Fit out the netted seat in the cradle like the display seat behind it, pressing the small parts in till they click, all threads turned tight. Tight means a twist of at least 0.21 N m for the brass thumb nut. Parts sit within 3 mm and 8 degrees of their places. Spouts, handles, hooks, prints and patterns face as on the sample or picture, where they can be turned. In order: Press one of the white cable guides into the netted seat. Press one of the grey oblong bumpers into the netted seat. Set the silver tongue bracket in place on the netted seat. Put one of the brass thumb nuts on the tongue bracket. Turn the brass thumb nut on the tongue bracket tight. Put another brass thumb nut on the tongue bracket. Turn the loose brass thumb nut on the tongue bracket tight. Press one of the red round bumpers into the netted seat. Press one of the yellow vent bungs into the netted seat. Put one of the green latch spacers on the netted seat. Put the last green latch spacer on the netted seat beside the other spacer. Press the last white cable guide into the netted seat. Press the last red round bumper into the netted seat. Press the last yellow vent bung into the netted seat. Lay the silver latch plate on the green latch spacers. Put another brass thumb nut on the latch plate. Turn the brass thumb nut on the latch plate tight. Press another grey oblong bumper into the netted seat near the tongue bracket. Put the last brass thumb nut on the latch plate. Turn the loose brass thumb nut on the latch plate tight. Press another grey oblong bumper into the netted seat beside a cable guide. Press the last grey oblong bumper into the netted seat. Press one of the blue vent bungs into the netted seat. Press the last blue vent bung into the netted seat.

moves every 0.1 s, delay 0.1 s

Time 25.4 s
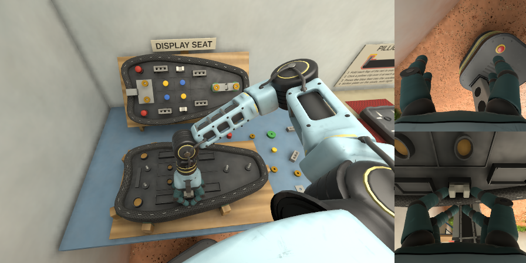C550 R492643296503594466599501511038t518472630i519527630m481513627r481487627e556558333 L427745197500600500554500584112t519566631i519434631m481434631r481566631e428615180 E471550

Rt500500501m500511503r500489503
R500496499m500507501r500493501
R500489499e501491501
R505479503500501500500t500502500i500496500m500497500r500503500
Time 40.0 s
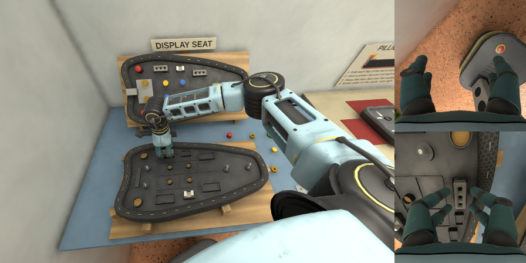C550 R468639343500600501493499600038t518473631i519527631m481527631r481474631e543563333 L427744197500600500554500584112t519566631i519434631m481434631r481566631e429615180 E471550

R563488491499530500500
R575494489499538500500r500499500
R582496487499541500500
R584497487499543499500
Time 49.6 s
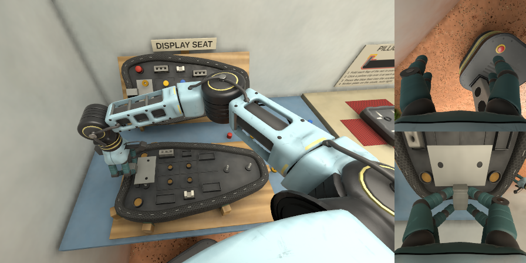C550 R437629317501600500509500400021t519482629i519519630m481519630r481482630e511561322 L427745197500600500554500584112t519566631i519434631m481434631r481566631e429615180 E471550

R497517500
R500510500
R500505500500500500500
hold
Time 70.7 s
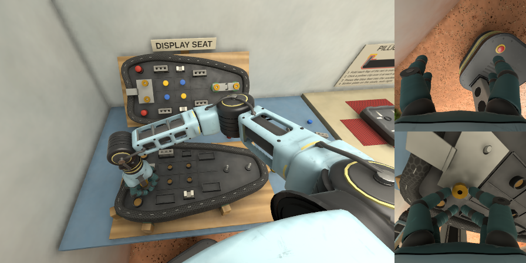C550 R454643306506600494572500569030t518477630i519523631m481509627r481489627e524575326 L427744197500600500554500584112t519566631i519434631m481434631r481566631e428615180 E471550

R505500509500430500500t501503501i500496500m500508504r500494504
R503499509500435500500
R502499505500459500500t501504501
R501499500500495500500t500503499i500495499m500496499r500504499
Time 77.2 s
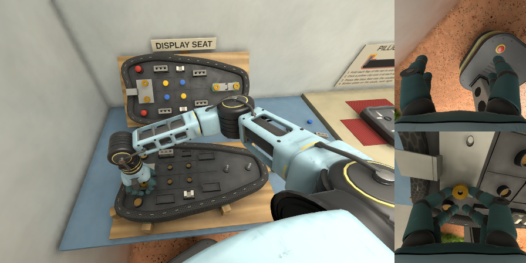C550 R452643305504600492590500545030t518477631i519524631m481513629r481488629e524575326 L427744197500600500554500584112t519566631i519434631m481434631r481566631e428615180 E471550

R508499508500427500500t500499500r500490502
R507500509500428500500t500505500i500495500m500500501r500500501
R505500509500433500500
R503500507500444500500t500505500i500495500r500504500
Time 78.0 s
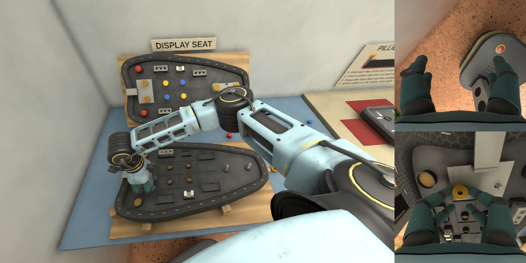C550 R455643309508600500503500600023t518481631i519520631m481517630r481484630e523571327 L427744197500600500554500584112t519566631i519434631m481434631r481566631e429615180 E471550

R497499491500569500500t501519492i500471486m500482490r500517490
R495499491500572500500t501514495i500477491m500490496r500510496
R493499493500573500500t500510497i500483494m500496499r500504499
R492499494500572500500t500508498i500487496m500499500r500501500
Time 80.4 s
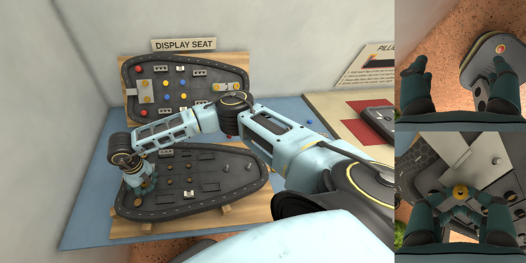C550 R453644306506600494575500567020t518482630i519519630m481505627r481494626e524574326 L427744197500600500554500584112t519566631i519434631m481434631r481566631e429615180 E471550

R492499496500567500500t500509497i500485495m500496499r500504499
R493499497500556500500t500506498i500490497m500498499r500502499
R498499498500524500500t500502500i500497499m500499500r500501500
R503499499500488500500t500499500i500501500m500501500r500499500
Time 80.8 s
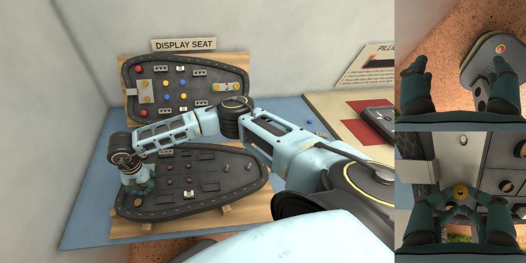C550 R451643305501600491600500508021t518482630i519519631m481506628r481493627e524576325 L427744197500600500554500584112t519566631i519434631m481434631r481566631e429615180 E471550

R507499501500457501500t500497500i500503500m500503500r500497500
R510500502500439501500t500495500i500505500m500505500r500495500
R510500504500431500500t500494500i500506500m500512502r500488502
R509500506500428500500t500497500i500504500m500513503r500487503
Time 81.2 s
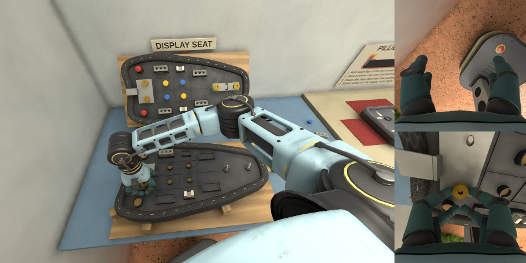C550 R452644305504600492589500545030t518477631i519523631m481510628r481490628e524574326 L427744197500600500554500584112t519566631i519434631m481434631r481566631e429615180 E471550

R508499508500428500500i500501500m500512502r500489502
R506499509500428500500t500504500i500495500m500502502r500499502
R505499509500433500500i500495500m500498501
R503499508500444500500t500504500i500495500
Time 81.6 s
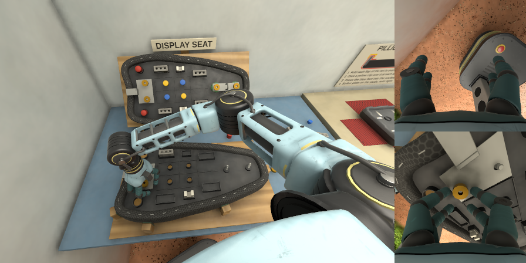C550 R455643308508600497529500596030t518477631i519523631m481521631r481480631e523571327 L427744197500600500554500584112t519566631i519434631m481434631r481566631e429615180 E471550

R502500503500477500500t500504500i500495500
R501500498500512500500t500509497i500486495m500486495r500514495
R500500493500543500500t500519492i500471486m500471485r500529485
R499500491500560500500t500525488i500463478m500465478r500535478
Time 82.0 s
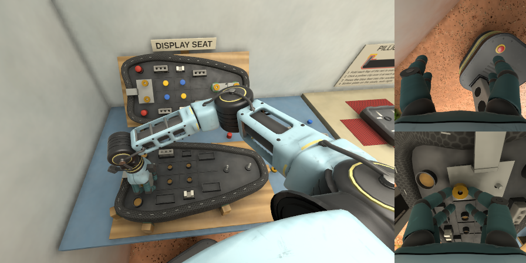C550 R455644309508600499508500600022t518481630i519519631m481512629r481488629e523571327 L427744197500600500554500584112t519566631i519434631m481434631r481566631e429615180 E471550

R497499490500569500500t500520491i500468483m500479487r500521487
R495499491500572500500t500517493i500472487m500485492r500515492
R493499492500573500500t501515494i500476489m500488494r500512494
R492499494500572500500t501513496i500478491m500490496r500510496
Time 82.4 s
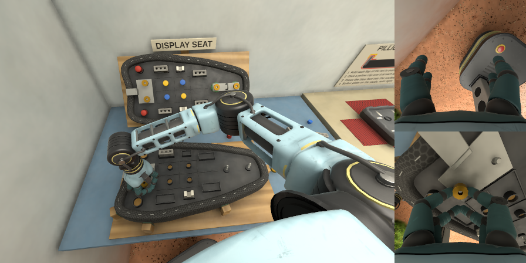C550 R454644306506600494567500574020t518482630i519518630m481505626r481495626e523573326 L427744197500600500554500584112t519566631i519434631m481434631r481566631e429615180 E471550

R492499496500567500500t500512496i500480492m500492496r500508496
R493499498500559500500t500511497i500482493m500493497r500507497
R495499499500541500500t500509497i500484494m500496498r500504498
Rt500508498i500487496m500498499r500502499
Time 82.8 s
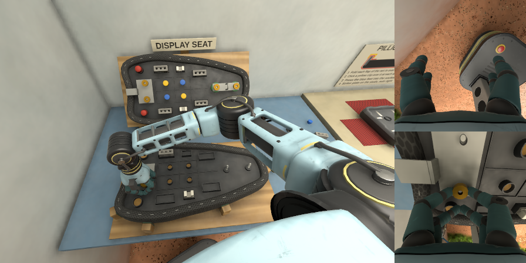C550 R450644305500600491600500500021t518482630i519519630m481506627r481494627e524577325 L427744197500600500554500584112t519566631i519434631m481434631r481566631e429615180 E471550

Rt500506498i500489497m500499500r500501500
Rt500505499i500490498m500501501r500499501
Ri500491498m500502501r500498501
Rt500504499i500493498m500503501r500497501
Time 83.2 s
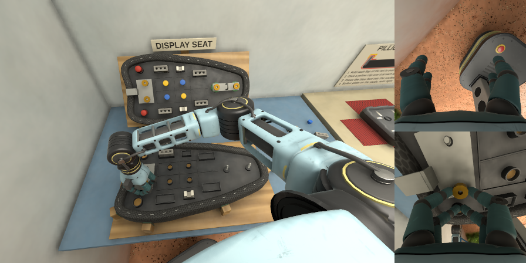C550 R450644305499600491599500488022t519481631i519519631m481507628r481493628e524577325 L427744197500600500554500584112t519566631i519434631m481434631r481566631e429615180 E471550

R502500499500491501500t500502499i500496498m500501500r500499500
R505500499500475501500t500501500i500500499m500499500r500501500
R507500500500457500500t500498500i500502500m500501500r500499500
R509499502501442500500t500496500i500504500m500503500r500497500
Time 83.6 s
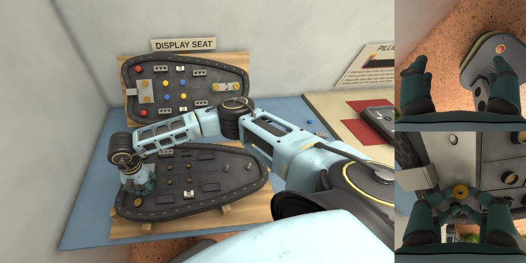C550 R451644305501600491600500510024t519480631i519521631m481508628r481492628e524576326 L427744197500600500554500584112t519566631i519434631m481434631r481566631e428615180 E471550

R510499503500433500500t500493500i500506500m500511501r500489501
R510499505500429500500t500494500i500506500m500513502r500487502
R509500507500427500500t500498500i500502500m500511502r500488502
R507500508500427500500m500508501
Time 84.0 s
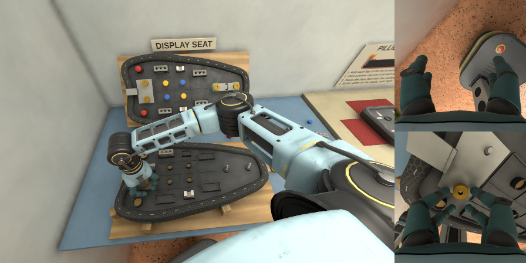C550 R454644307506600495565500576036t519474631i519526631m481520630r481480630e523573326 L427744197500600500554500584112t519566631i519434631m481434631r481566631e429615180 E471550

R505499509500430500500t500504500i500495500m500498501r500502501
R504499509500436500500t500504500m500497501r500503501
R502499506500459500500t500504501i500495500r500504501
R502500501500495500500t500504500i500495500m500498500r500502500
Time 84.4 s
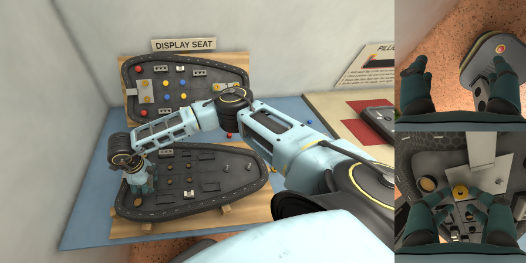C550 R455644310508600500499500600028t519478631i519522631m481519631r481481631e523570327 L427744197500600500554500584112t519566631i519434631m481434631r481566631e429615180 E471550

R500500495500529500500t500501500i500499500
R499500492500553500500t500508497i500487496m500487495r500513495
R498499490500565500500t500515494i500476490m500476489r500525489
R496499491500571500500t500521491i500467483m500469483r500531483
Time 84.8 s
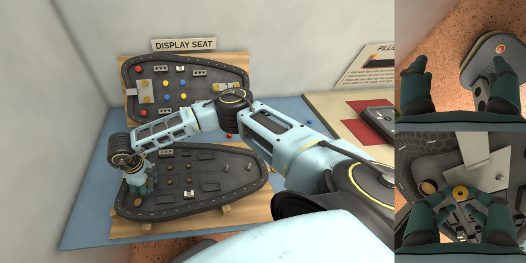C550 R454644308508600497542500591021t519481630i519519631m481509627r481492628e523572326 L427744197500600500554500584112t519566631i519434631m481434631r481566631e429615180 E471550

R495499492500573500500t500519492i500470484m500479489r500521488
R493499493500573500500t500517493i500473487m500485493r500514492
R492499495500570500500t500514495i500477490m500489495r500511495
R492499496500564501500t500512496i500480492m500492497r500508497
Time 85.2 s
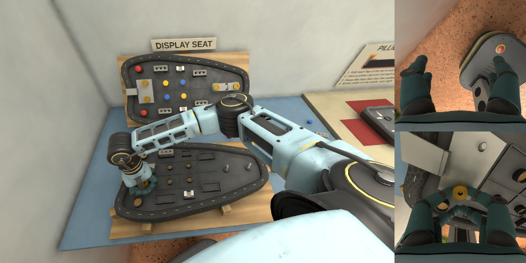C550 R452644306504600492591500541020t519482630i519518631m481506627r481495627e524574326 L427744197500600500554500584112t519566631i519434631m481434631r481566631e429615180 E471550

Rt500506498i500490496m500496498r500504498
R500499498500505501500t500501500i500499500m500500499r500501500
R505499499500471500500t500498500i500502500m500502500r500498500
R509499501500447500500t500496500i500503500m500504500r500497500
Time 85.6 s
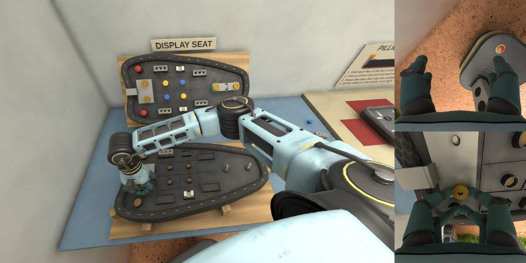C550 R450644305500600491600500505023t519481630i519520631m481507627r481494628e524576325 L427744197500600500554500584112t519566631i519434631m481434631r481566631e428615180 E471550

R510499503500435500500t500494500i500505499m500510501r500489501
R510500506500429500500t500494501i500505500m500513503r500487503
R509500508500428500500t500498501i500503500m500512503r500487503
R507500508500427500500i500501500m500509502r500491502
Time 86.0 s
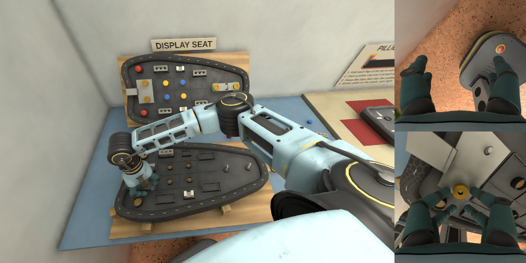C550 R453644306506600494572500569034t519475631i519525631m481517629r481483629e524574326 L427744197500600500554500584112t519566631i519434631m481434631r481566631e429615180 E471550

R505499509500430500500t500505500i500496500m500499501r500500501
R503499508500435500500t500505500m500498501
R502499506500459500500t500505500i500496500m500497501
R502499501500495500500t500504500i500496500m500498500
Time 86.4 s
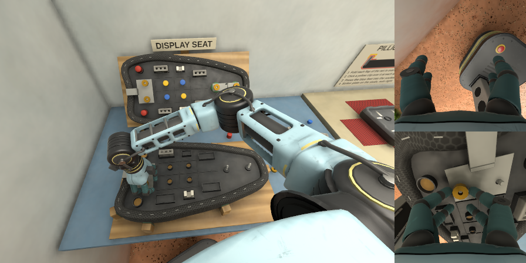C550 R455644309508600500499500600026t519480631i519522631m481519631r481481631e522570327 L427744197500600500554500584112t519566631i519434631m481434631r481566631e429615180 E471550

R501500496500529500500t500504499i500495499m500495499r500505499
R500500492500553500500t500513495i500480493m500481492r500520492
R498500491500566500500t500522490i500468484m500469484r500531484
R496500491500571500500
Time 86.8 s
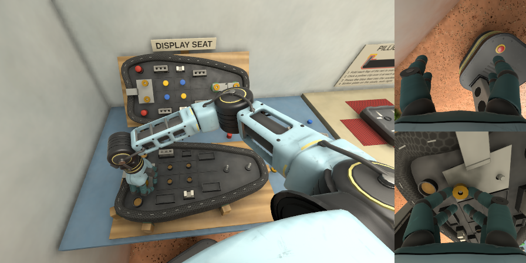C550 R454644308508600497533500594021t519482631i519519631m481509627r481492627e523571327 L427744197500600500554500584112t519566631i519434631m481434631r481566631e429615180 E471550

R494499492500572500500t500518493i500473488m500486493r500514493
R493499493500573500500t500514495i500479491m500491496r500509496
R492499495500570500500t500512496i500482493m500495498r500505498
R492499497500565500500t500510497i500486495m500498499r500502499e503512497
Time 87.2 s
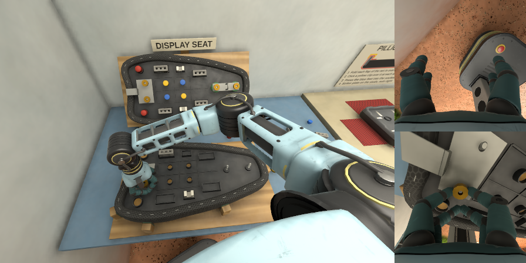C550 R452644305503600492595500532021t518482630i519519631m481506627r481494627e524575326 L427744197500600500554500584112t519566631i519434631m481434631r481566631e429615180 E471550

R495499498500541500500t500505499i500493498m500499500r500501500
R501499499500505500500t500501500i500499500m500499500r500501500
R506499500500471501500t500498500i500502500m500501500r500499500
R509500501500447501500t500496500i500504500m500503500r500497500
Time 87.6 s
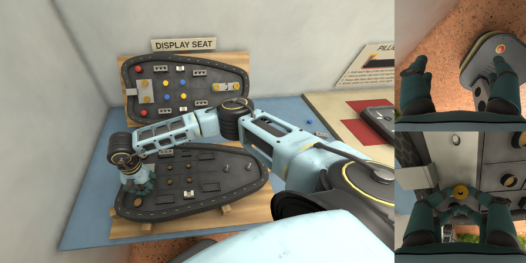C550 R451644305501600491599500511024t519481631i519520631m481507627r481493627e524577325 L427744197500600500554500584112t519566631i519434631m481434631r481566631e429615180 E471550

R510500503500435500500t500494499i500506499m500510501r500489501
R510500505500429500500t500495500i500505500m500513503r500487503
R508499507500428500500t500498500i500502500m500512503r500487503
R507499509500427500500m500509502r500491502
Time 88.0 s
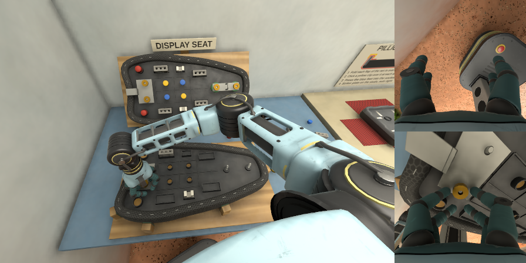C550 R454644307506600495565500576034t519475631i519525631m481519630r481482630e523574326 L427744197500600500554500584112t519566631i519434631m481434631r481566631e429615180 E471550

R505499509500430500500t500504500i500496500m500499501r500500501
R504499509500435500500m500497501r500503501
R502500505500459500500t500504501i500496501
R502500500500495500500t500504500i500496500
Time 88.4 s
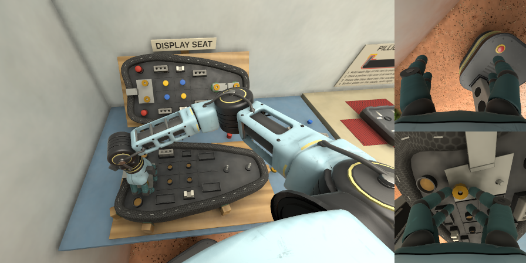C550 R455644309508600500504500600028t519478631i519522631m481519631r481481631e523571326 L427744197500600500554500584112t519566631i519434631m481434631r481566631e429615180 E471550

R501500495500530500500t500501500i500499500m500499500r500501500
R499499492500553500500t500507497i500488496m500488496r500512496
R498499491500565500500t500515494i500477491m500477490r500523490
R496500491500571500500t500520492i500469485m500471485r500529485
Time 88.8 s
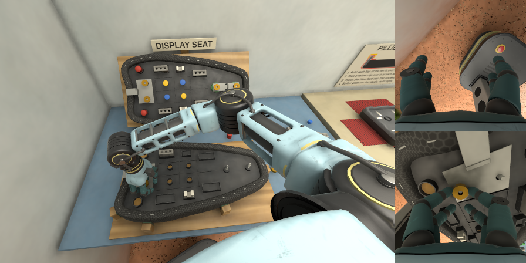C550 R454644308508600496542500591022t518482630i519520631m481509628r481491628e523573326 L427744197500600500554500584112t519566631i519434631m481434631r481566631e429615180 E471550

R495499491500573500500t500517493i500472487m500481490r500519490
R493499493500573500500t500515495i500476490m500488494r500512494
R492499495500570500500t500511497i500481493m500492497r500508497
R492499497500564500500t500509498i500484495m500496499r500504499
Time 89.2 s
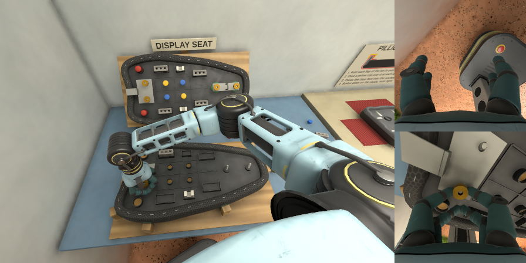C550 R452644305503600492595500532021t518482630i519519631m481506627r481494627e524576325 L427744197500600500554500584112t519566631i519434631m481434631r481566631e429615180 E471550

R495499497500544500500t500505499i500492498m500498499r500502499
R499500498500514500500t500500499i500500499m500499499r500501499
R504500499500481501500t500498499i500502499m500501499r500499499
R508500501500455501500t500496500i500504500m500503500r500497500
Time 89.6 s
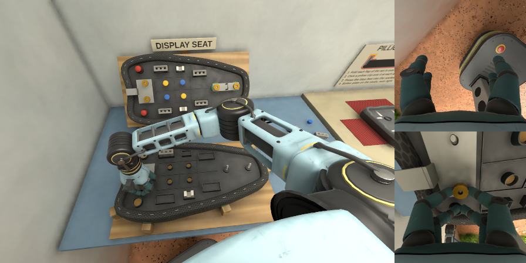C550 R451644305501600491600500505024t518480630i519521631m481507627r481493627e524577325 L427744197500600500554500584112t519566631i519434631m481434631r481566631e429615180 E471550

R510499503500439500500t500494500i500506500m500511501r500489501
R510499504500432500500t500494501i500506501m500514503r500487503
R509499506500429500500t500498501i500502501m500513503r500487503
R508500508500428500500i500499500m500509502r500491502
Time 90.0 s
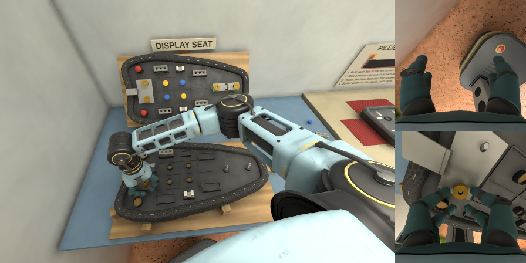C550 R453644306505600493579500561036t518475631i519526631m481517629r481483629e524575326 L427744197500600500554500584112t519566631i519434631m481434631r481566631e428615180 E471550

R506500509500428500500
R504499510500428500500m500503501r500497501
R502499510500428500500
R500499510500428500500
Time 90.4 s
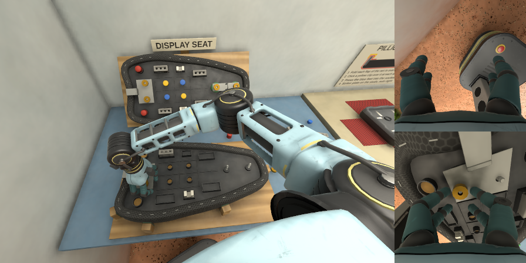C550 R455644310508600500500500600033t518475631i519525631m481524631r481476631e522571327 L427744197500600500554500584112t519566631i519434631m481434631r481566631e429615180 E471550

R499499508500433500500m500501500r500499500
R498500507500444500500
R499499505500460500500
R500500502500477500500
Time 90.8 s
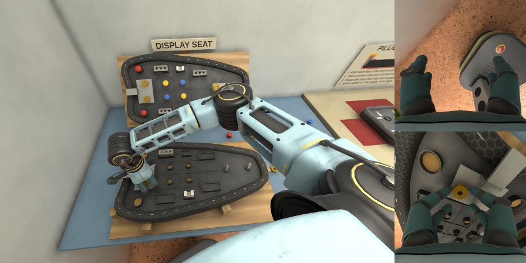C550 R454644312507600505438500579033t518475631i519525631m481525631r481475631e522568327 L427744197500600500554500584112t519566631i519434631m481434631r481566631e429615180 E471550

hold
hold
R501499500
hold
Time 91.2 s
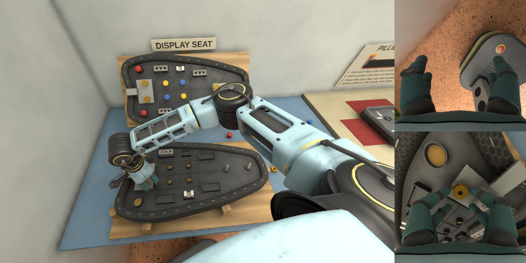C550 R454644312506600506431500573033t518475631i519525631m481525631r481475631e522568327 L427744197500600500554500584112t519566631i519434631m481434631r481566631e429615180 E471550

R501499500500501500500
R502499500500504500500
R502500499500507500500t500506500i500494500m500494500r500506500
R502500499500507500500i500490500m500490500r500510500
Rt500506500i500495500m500495500r500505500
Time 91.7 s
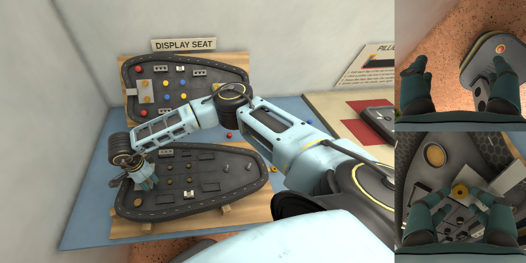C550 R454644312507600505435500576028t518478631i519522631m481522631r481478631e522568327 L427744197500600500554500584112t519566631i519434631m481434631r481566631e429615180 E471550

Rm500495500r500505500
Rt500508497i500488496m500490496r500510496
Rt500524488i500465481m500468482r500532482
Rt500535478i500451462m500456464r500544464
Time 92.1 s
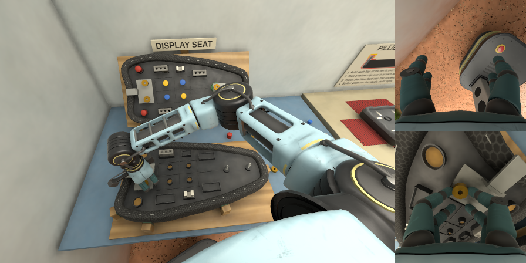C550 R454644312507600505437500578021t518482631i519519631m481512629r481487629e522568327 L427744197500600500554500584112t519566631i519434631m481434631r481566631e428615180 E471550

Rt500536476i500450457m500463466r500537466
R501499500500502500500t500535478i500451459m500465470r500535470
R502499499500512500500m500466470r500534470
R503499497500524500500
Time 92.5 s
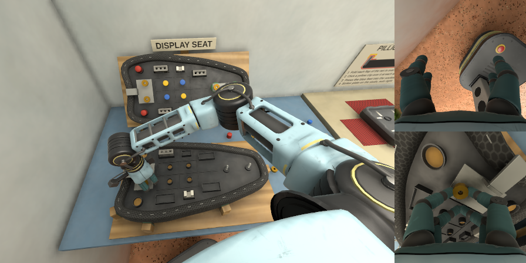C550 R454644312507600505438500578019t518483630i519518631m481505626r481495626e522568327 L427744197500600500554500584112t519566631i519434631m481434631r481566631e428615180 E471550

R504499495500537500500m500466470r500534470
R504499494500547500500
R503499493500553500500t501534479i500452460m500467471r500533471
R502499492500554500500
